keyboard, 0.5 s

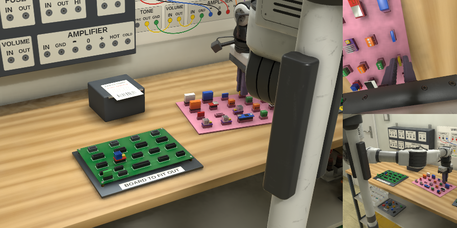R 213 596 1281, 0 100 0, -32 0 95, 15. Base. Camera 628, 1 47 88, 100 -2 0

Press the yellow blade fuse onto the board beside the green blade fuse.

> f3 x15
